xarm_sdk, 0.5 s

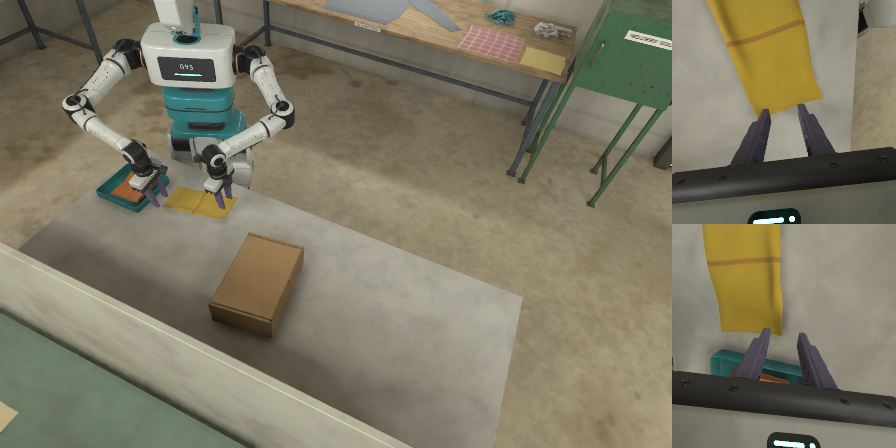R 492 -99 64, -12 8 -99, 90 -41 -14, 42. L 493 147 63, -13 2 -99, -91 41 13, 42. Base. Camera 1690 448 1327, -65 7 -75, 3 100 7
right.set_servo_cartesian([492.1, -99.3, 63.8, -171.8, -1.0, 65.3])
right.set_gripper_position(282)
left.set_servo_cartesian([493.3, 146.5, 63.4, 172.6, -2.1, -113.8])
left.set_gripper_position(282)
base.move(0.0, 0.0, 0.0)

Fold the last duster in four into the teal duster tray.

right.set_servo_cartesian([494.0, -99.4, 78.6, -179.9, -0.2, 46.9])
left.set_servo_cartesian([433.7, 151.1, 78.2, 179.7, 0.0, -132.9])
base.move(0.0, -0.1, 0.0)
